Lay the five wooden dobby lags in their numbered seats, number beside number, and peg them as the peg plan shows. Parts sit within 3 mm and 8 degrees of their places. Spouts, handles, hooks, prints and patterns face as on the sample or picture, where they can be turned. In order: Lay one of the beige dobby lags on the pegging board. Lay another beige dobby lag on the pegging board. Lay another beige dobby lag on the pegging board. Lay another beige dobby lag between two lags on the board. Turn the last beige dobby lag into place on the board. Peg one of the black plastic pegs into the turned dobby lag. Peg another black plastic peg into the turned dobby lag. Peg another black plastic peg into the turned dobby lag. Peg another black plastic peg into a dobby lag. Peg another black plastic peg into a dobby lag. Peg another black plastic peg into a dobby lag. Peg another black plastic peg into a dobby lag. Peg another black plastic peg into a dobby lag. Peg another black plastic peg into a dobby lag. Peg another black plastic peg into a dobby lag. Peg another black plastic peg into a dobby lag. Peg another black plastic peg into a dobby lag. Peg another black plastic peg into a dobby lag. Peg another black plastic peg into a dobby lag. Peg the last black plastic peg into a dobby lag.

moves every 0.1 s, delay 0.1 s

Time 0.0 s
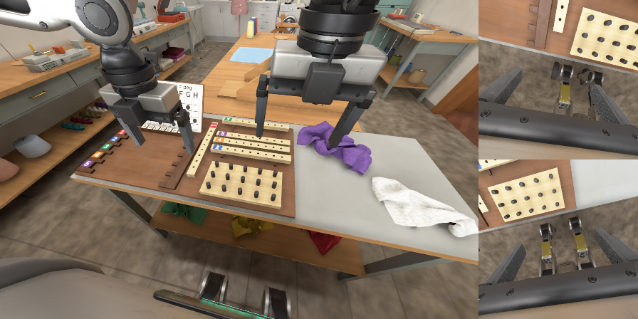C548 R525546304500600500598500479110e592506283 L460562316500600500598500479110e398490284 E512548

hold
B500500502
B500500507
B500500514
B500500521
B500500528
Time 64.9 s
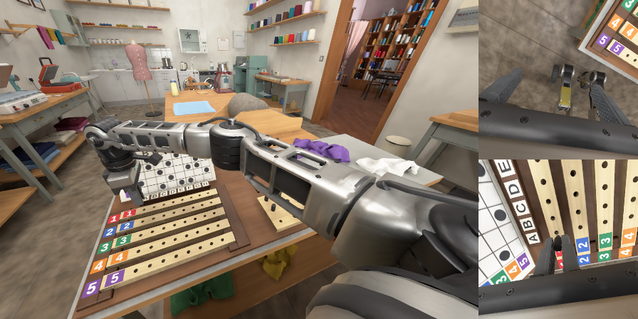C533 R426594335500600500536500407012e497538322 L411567255500600500581500559110e393494188 E464533

hold
hold
hold
R500505500
R500509500
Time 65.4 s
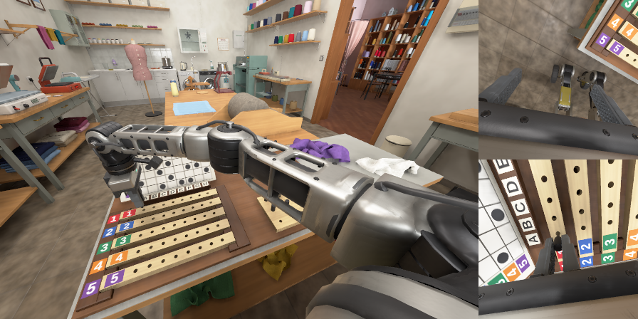C533 R426595336500600500536500407012e496539322 L411567255500600500581500559110e393494188 E464533

R500510500
R500509501
R500510501
R500512500
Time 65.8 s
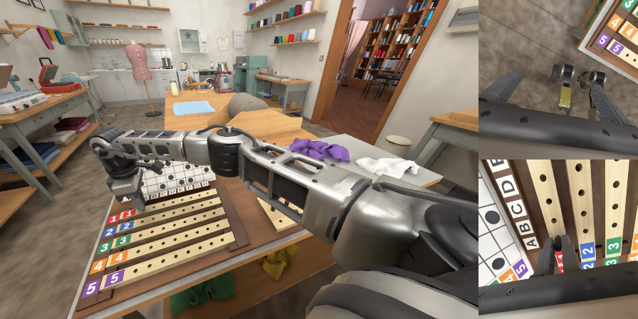C533 R426599336500600500536500407012e496541321 L411567255500600500581500559110e393494188 E464533

R500514500
R500515500
R500514500
hold
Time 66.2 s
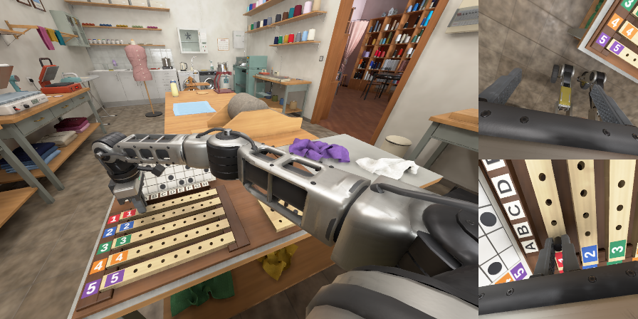C533 R425602336500600501536501407012e496542321 L411567255500600500581500559110e393494188 E464533

hold
R500506500
R500502500499500500516
hold
hold
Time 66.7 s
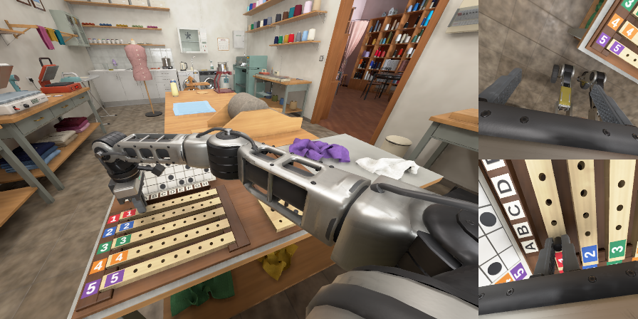C533 R426601336500600500536500407025e496542321 L411567255500600500581500559110e393494188 E464533

hold
R500497500
R500489500
R503480500
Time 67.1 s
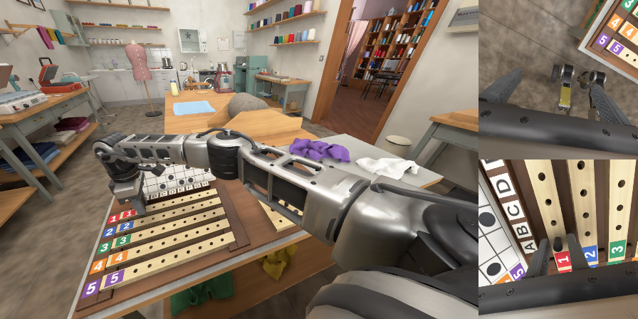C533 R426601336500600500536500407028e496542321 L411567255500600500581500559110e393494188 E464533

R518479499
R535483499
R547491498
R552497497
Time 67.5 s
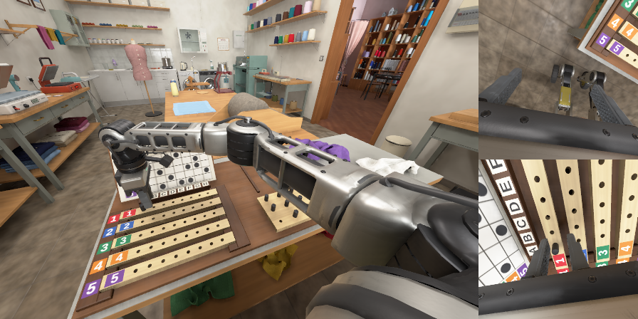C533 R435593336499600500536500407028e505539328 L411567255500600500581500559110e393494188 E464533

R554500497
R555500498
R555501497
R554501497
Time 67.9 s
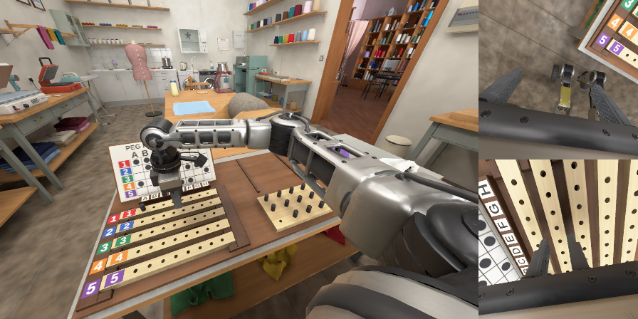C533 R458593335499600500536501407028e528539337 L411567255500600500581500559110e393494188 E464533

R554501497
R554501497
R554501497
R554500498500500499500
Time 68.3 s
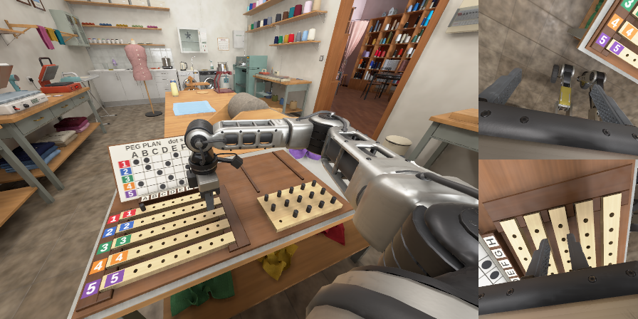C533 R481593333499600500536500407028e551539339 L411567255500600500581500559110e393494188 E464533

R554500498
R554500497e554495481
R554501497e553494476
R554501498
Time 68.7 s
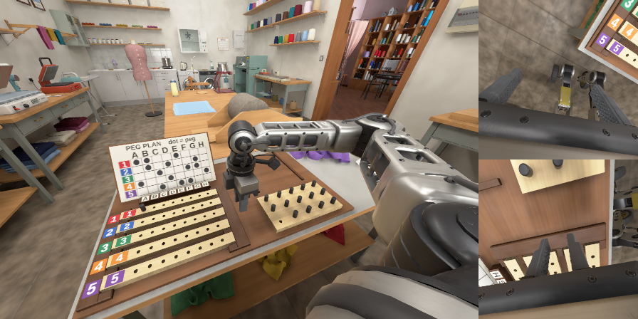C533 R505594332499600500536501407028e574539332 L411567255500600500581500559110e393495188 E464533

R553500498
R553500497
R553500497
R550501498
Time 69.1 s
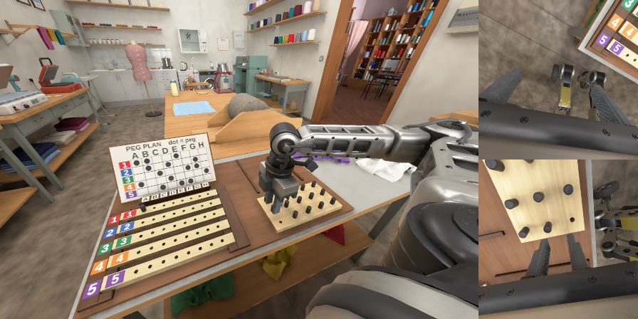C533 R528594331499600500536500407028e596537318 L411568255500600500581500559110e393495188 E464533

R539504498
R526507498
R513505500
hold
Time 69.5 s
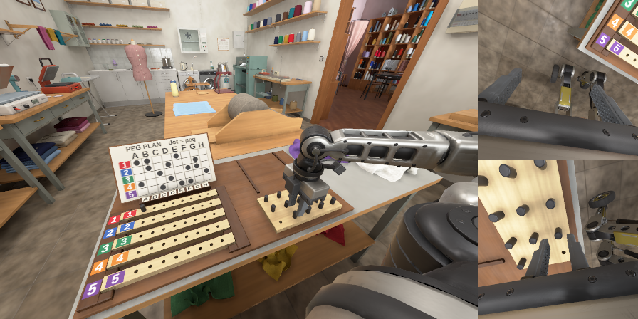C533 R543596330500600500536500407028e608534302 L411568255500600500581500559110e393495188 E464533

hold
R500500500
R500501500
R500507500
R500512500
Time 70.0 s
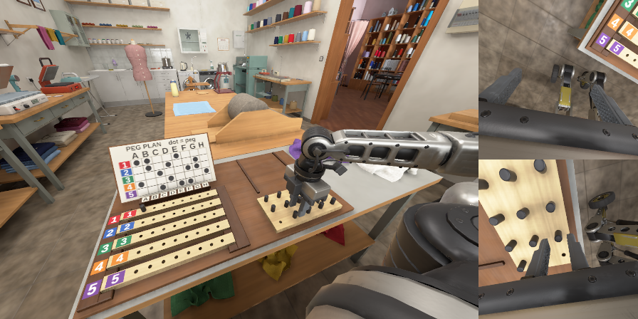C533 R543596330500600500536500407028e609534301 L411568255500600500581500559110e393495188 E464533

R500515500
R500514500
R500509499
hold
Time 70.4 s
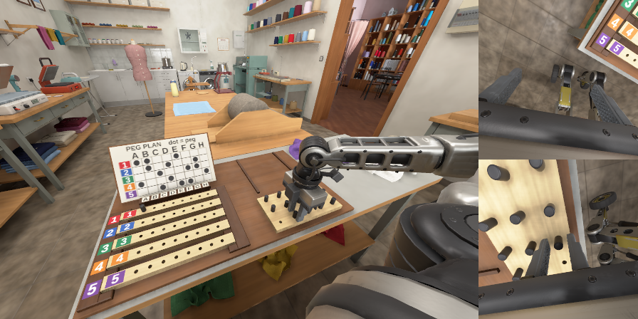C533 R543602330500600500536500407028e608534302 L411568255500600500581500559110e393495188 E464533

hold
R500499500500501500472
hold
R500500500500500500500
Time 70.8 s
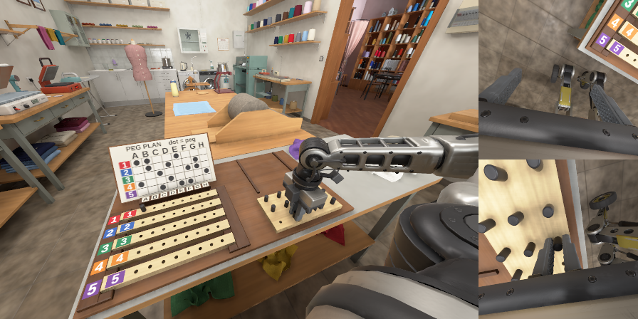C533 R543602330500600500535500407012e608534302 L411568255500600500581500559110e393495188 E464533

hold
R500498500
R500490500e501503499
R498480501e501504499
R488474501
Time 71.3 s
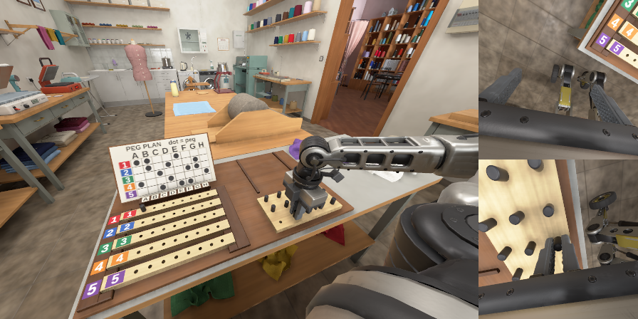C533 R543601330500600500536500407012e609534302 L411568255500600500581500559110e393495188 E464533

R475474502
R461484503
R451495504
R447500504
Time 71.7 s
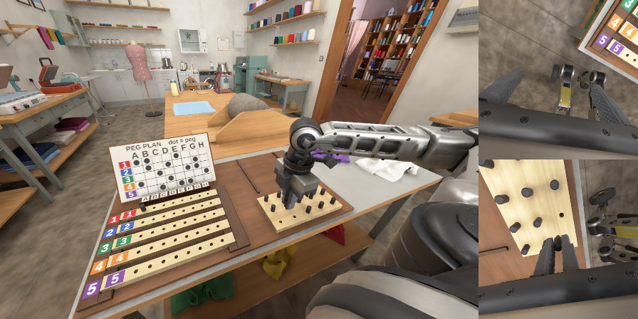C533 R533591331500600500536500407012e602535311 L411567255500600500581500559110e393495188 E464533

R447500504
R447500504
R447500504
R447500504e449500524
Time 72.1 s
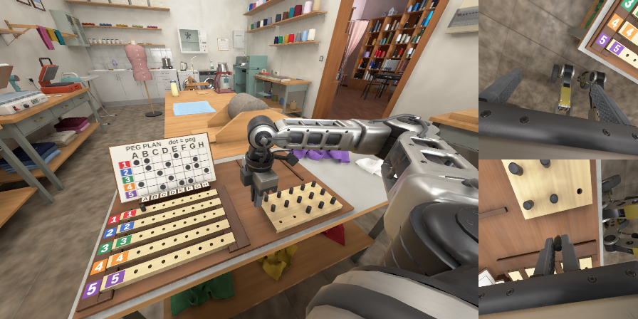C533 R510591333501600500536500407012e582538329 L411567255500600500581500559110e393495188 E464533

R447500504
R447500504
R447500504
R447500504
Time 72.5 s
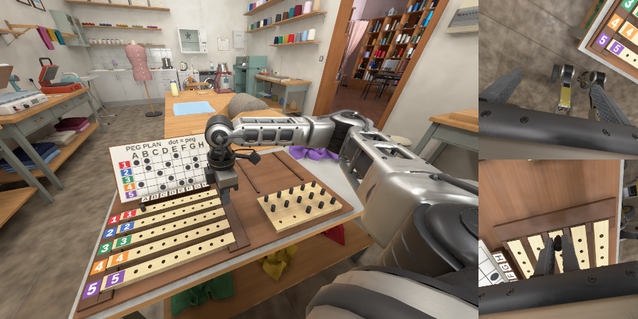C533 R487591334501600500536499407012e559539337 L411568255500600500581500559110e393495188 E464533

R447500504
R447500504
R447500504
R447500504
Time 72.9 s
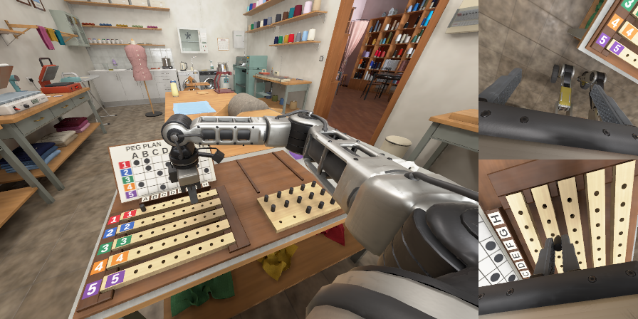C533 R464591336501600500536499407012e536539338 L411568255500600500581500559110e393495188 E464533

R447500504
R448501505
R452503505
R468511504
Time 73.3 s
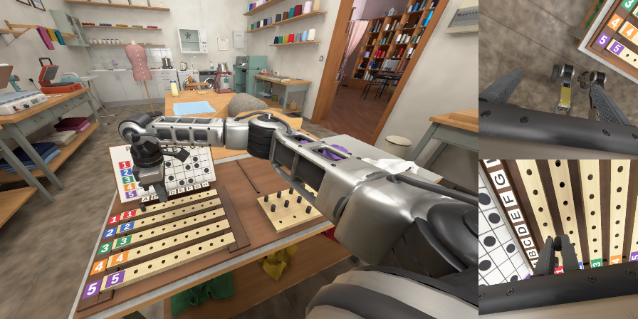C533 R441591338501600500535499407012e513539332 L411568255500600500581500559110e393495188 E464533

R485516502
R496513502
hold
hold
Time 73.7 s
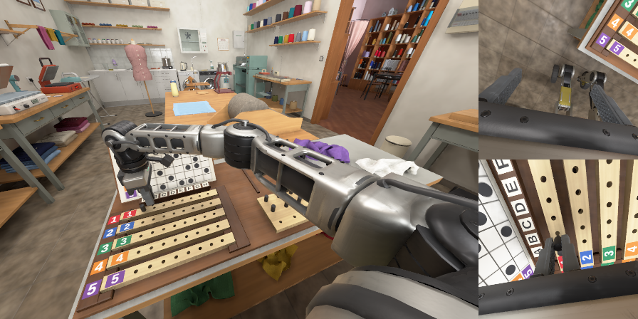C533 R432596338500600500536500407012e503540327 L411568255500600500581500559110e393495188 E464533

hold
hold
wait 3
R501505501
R501509501
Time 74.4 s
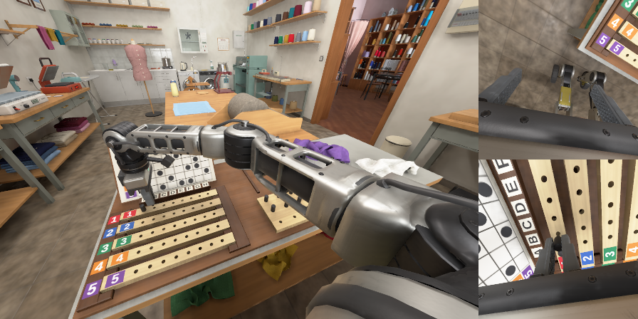C533 R432596339500600500536500407012e504540327 L411568255500600500581500559110e393495188 E464533

R500510500
R499509500
R500510499
R500512500
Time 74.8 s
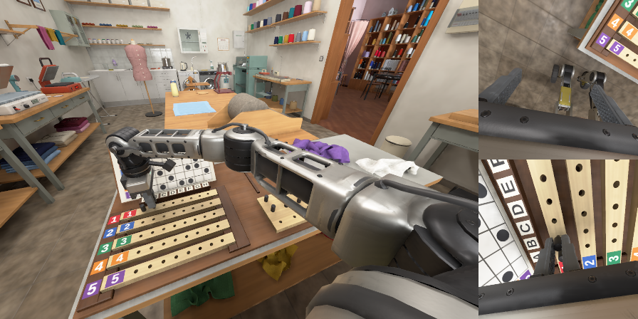C533 R432600339500600500536500407012e503542327 L411568255500600500581500559110e393495188 E464533

R500514500
R501515500
R501514500
hold
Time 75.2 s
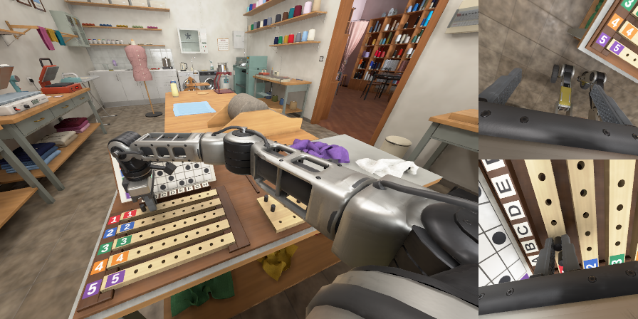C533 R432602339499600501536501407012e503544327 L411568255500600500581500559110e393495188 E464533

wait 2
R501506500
R501503500499500499516
R501502500
R500501500500500500500
